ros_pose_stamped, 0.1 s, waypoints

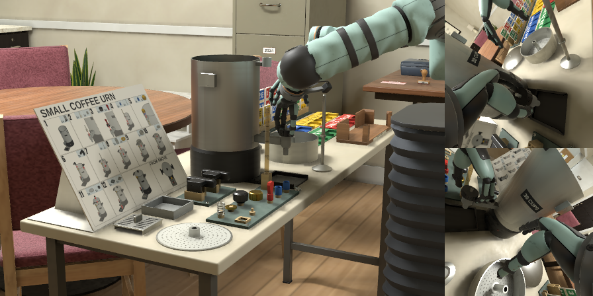R 516 -107 195, 0 0 -100, 76 65 0, 81, tips 13 -10 103, 18 89 104, 3 90 105. L 457 52 146, -2 1 -100, -78 63 2, 40, tips 13 -13 104, 20 -65 105, 6 -66 106. Base. Camera -260 1742 548, 46 -85 -24, -88 -48 0
right_pose: {position: {x: 0.5162, y: -0.1066, z: 0.1950}, orientation: {x: 0.420, y: 0.907, z: -0.001, w: 0.001}}
right_gripper: {position: 0.0806}
right_thumb: {thumb_x: 0.0126, thumb_y: -0.0104, thumb_z: 0.1033}
right_index: {index_x: 0.0178, index_y: 0.0890, index_z: 0.1043}
right_middle: {middle_x: 0.0034, middle_y: 0.0896, middle_z: 0.1053}
left_pose: {position: {x: 0.4574, y: 0.0523, z: 0.1455}, orientation: {x: 0.432, y: -0.902, z: -0.007, w: 0.008}}
left_gripper: {position: 0.0402}
left_thumb: {thumb_x: 0.0132, thumb_y: -0.0131, thumb_z: 0.1044}
left_index: {index_x: 0.0195, index_y: -0.0655, index_z: 0.1053}
left_middle: {middle_x: 0.0056, middle_y: -0.0663, middle_z: 0.1056}
base: {forward: 0.0000, left: 0.0000, turn_left: 0.000}

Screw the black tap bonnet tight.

right_pose: {position: {x: 0.5164, y: -0.1071, z: 0.1948}, orientation: {x: 0.426, y: 0.905, z: -0.001, w: 0.001}}
right_thumb: {thumb_x: 0.0126, thumb_y: -0.0103, thumb_z: 0.1033}
left_pose: {position: {x: 0.4586, y: 0.0521, z: 0.1460}, orientation: {x: 0.631, y: -0.776, z: -0.002, w: 0.001}}
left_gripper: {position: 0.0401}
left_thumb: {thumb_x: 0.0128, thumb_y: -0.0127, thumb_z: 0.1044}
left_index: {index_x: 0.0196, index_y: -0.0649, index_z: 0.1053}
left_middle: {middle_x: 0.0056, middle_y: -0.0653, middle_z: 0.1056}
base: {forward: 0.0000, left: 0.0001, turn_left: 0.000}
